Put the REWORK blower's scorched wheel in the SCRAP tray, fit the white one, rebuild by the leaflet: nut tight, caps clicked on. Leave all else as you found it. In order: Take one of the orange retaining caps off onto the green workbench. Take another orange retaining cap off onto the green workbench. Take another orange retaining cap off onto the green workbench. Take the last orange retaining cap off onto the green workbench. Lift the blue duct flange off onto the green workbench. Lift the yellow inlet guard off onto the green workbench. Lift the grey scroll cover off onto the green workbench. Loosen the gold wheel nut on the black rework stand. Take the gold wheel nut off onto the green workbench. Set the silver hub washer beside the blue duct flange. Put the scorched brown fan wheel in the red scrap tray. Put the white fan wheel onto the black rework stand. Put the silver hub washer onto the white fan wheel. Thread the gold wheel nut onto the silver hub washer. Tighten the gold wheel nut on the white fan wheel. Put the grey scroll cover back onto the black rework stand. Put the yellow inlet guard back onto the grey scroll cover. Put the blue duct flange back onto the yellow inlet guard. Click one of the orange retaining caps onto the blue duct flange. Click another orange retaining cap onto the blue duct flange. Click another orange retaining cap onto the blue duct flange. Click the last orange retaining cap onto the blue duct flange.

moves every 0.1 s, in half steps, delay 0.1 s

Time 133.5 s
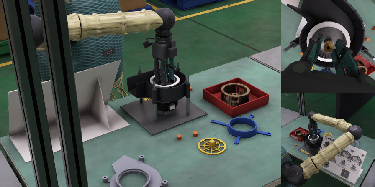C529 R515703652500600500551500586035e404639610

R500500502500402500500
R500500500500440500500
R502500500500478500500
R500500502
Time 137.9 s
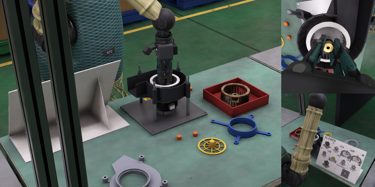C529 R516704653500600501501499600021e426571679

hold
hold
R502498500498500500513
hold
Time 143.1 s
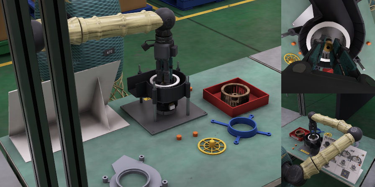C529 R515703652500600500547500589021e404641609

R500500500500606500500
R500500500500606500500e498470513
R500500502500606500500
R500500502500606500500e501466516
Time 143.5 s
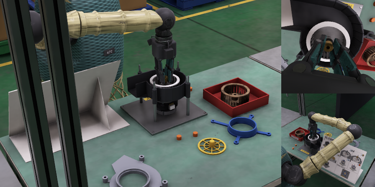C529 R515703653501600500598499519021e403632613

R500500502500604500500
R500500500500604500500e501466518
R500502500500606500500
R500502500500606500500e504462522
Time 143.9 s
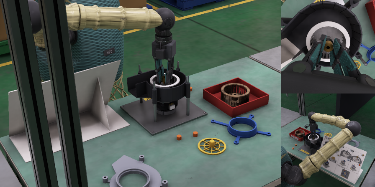C529 R515703653501600500582499443021e403624617

R500502502498606502500
R502502502500606500500e505460526
R500502502500606500500
R500502500500606502500e507458529
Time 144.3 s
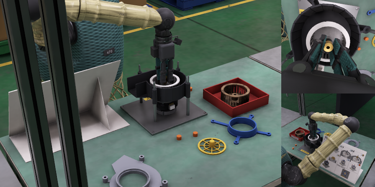C529 R515703653501600500517500401021e404614623

R500502500500606502500
R500502500500604500500e510454535
R502502502498604500500e513454536
R502502500500606500500
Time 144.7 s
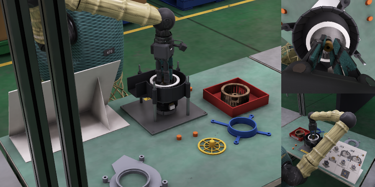C529 R516703653500600500442500419021e406604630

R500502500500606500500e515450548
R500502500498606500500
R500502500500606500500e520448555
R500502500500604502500e524450557
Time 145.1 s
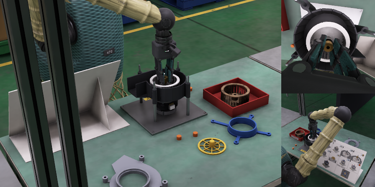C529 R516703653501600500401501486021e409593641

R502502500498604500500e527450562
R500502500498606500500
R500502500500606500500e534450575
R500502500498604502500e536452579
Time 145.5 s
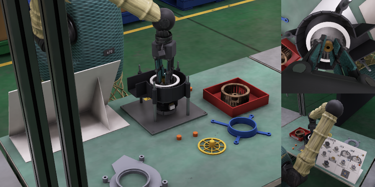C529 R516704653501600501415500552021e413585652

R500502500498604502500e541456580
R502502500498606500500
R502502500498606500500e546462589
R502502500498582500500
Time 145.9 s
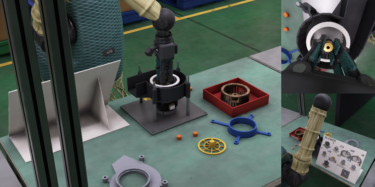C529 R516704653501600500478500597021e421575669

R500502500498540500500
hold
hold
R502502500500498500513
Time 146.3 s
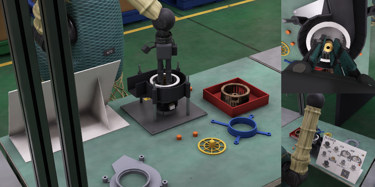C529 R516704653501600500506500600021e425572678

hold
hold
R500498502
R500498502498492500500
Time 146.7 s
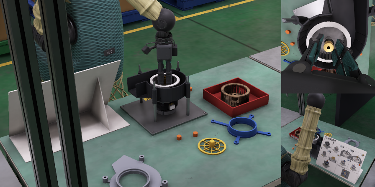C529 R516704653501600500505500600034e425572678

R500500500498454502500e481514463
R500500500500416502500
R498502498502398500500e458536414
R500500500502394500500e458542412
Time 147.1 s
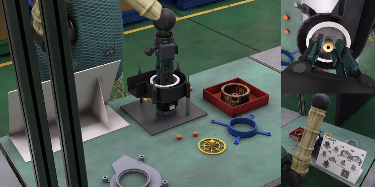C529 R516704653500600500463500593034e422575671

R500500502500394500500e463546417
R500500502500396500500e468550422
R500500500500396502500
R500500500500396502500e475554429
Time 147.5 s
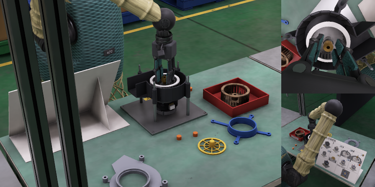C529 R516704653500600500408500538034e413584653

R502500502500396500500
R500502500502396500500e479556439
R500500500502396500500e482556442
R500500500500394500500e485556448
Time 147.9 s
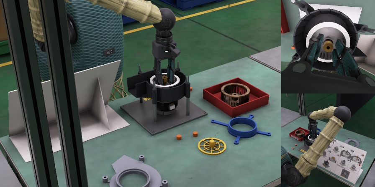C529 R516704653500600500408500461034e408595639

R500502502500394500500
R500502502500396500500e490552457
R500500500500396500500
R500500500500394502500e493550463
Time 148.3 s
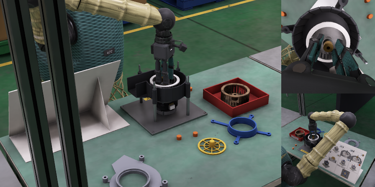C529 R516704653501600500472500404034e405609626

R500500502500394500500
R502500502500394500500e496546468
R500500502500396500500
R500502500500396500500e497544474
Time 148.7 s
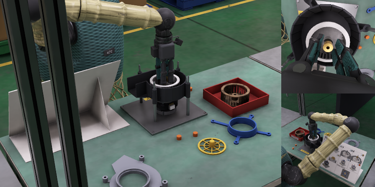C529 R516704653501600500550500413034e404619620

R500500500500394500500
R500500500500394502500e500542478
R500500502500396500500
R500500502500396500500e500540480
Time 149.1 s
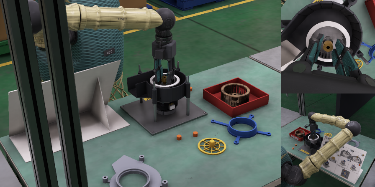C529 R516704653500600500597500475034e403628615

R500498500500394500500
R500502500500394500500e501536484
R500502502500394500500
R500500500500396500500e501534486
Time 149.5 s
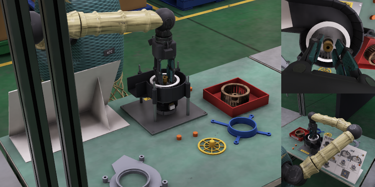C529 R515704653501600500586500552034e404635611

R500498500500396500500
R500500500500394502500e504534487
R500500502500394502500
R502500502500402500500e504530489
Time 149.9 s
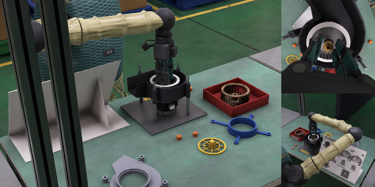C529 R515704652500600500523500597034e404642609

R502500500500440500500
R500502500500478500500
hold
hold
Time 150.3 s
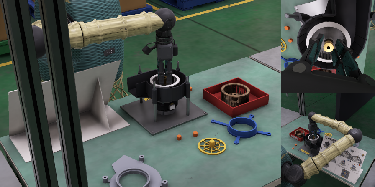C529 R515704652500600500496500600034e405645608

R500498500500502500477
hold
hold
hold
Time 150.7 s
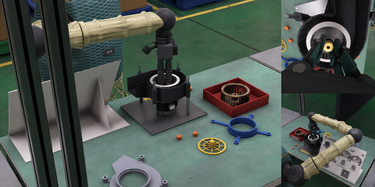C529 R515703652500600500497500600022e405645608

R500500500500506500500
R500500500500544500500
R500500500500584500500e497478509
R500500502500602500500
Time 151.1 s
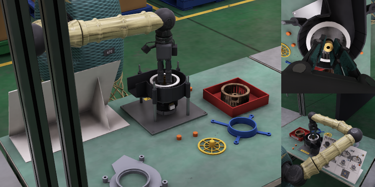C529 R515704652500600500528500596021e404642609

R500500502500606500500e498472511
R500500502500606500500
R500500502500606500500e498470513
R500500502500606500500
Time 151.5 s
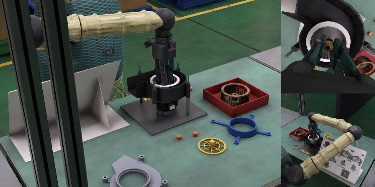C529 R515704652501600500588500547021e404635611

R500500502500604500500e500468514
R500500502500604500500
R500500502500606500500e501466516
R500500502500606500500
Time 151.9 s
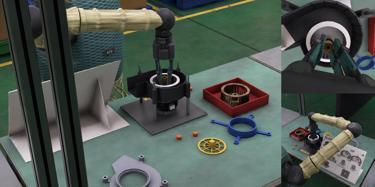C529 R515704653501600500595499470021e403628615

R502500502500606500500e502464520
R502500502500606500500
R502500502500606500500e502460524
R502500502500604500500
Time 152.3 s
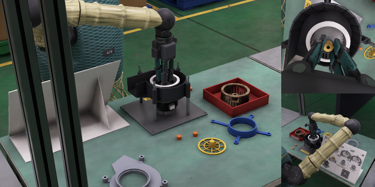C529 R515704653501600500553500415021e404621618

R502500502500604500500e505458526
R502500502500606500500
R502500500500606500500e506456532
R502500500500606500500
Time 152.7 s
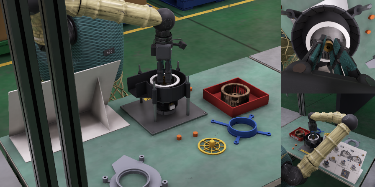C529 R515704653500600500468500405021e405609626

R502500500500606500500e509454539
R502500500498604500500e514452542
R502500500498604500500
R502500500498606500500e517446552
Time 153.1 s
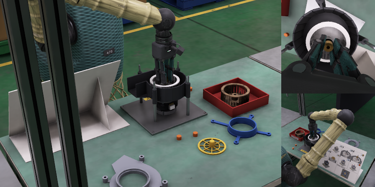C529 R516704653500600500410500456021e407598636

R502500500498606500500
R500500500500606500500e523448559
R500500500498606500500e526448564
R500500500498606500500
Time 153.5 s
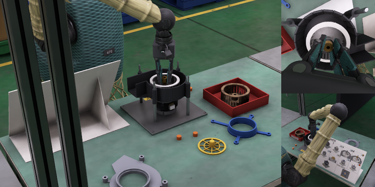C529 R516704653500600500406500534021e412587648

R500500500498604500500e532450576
R500500500498604502500
R500500500500606500500e539454582
R500498500498606500500e541458584
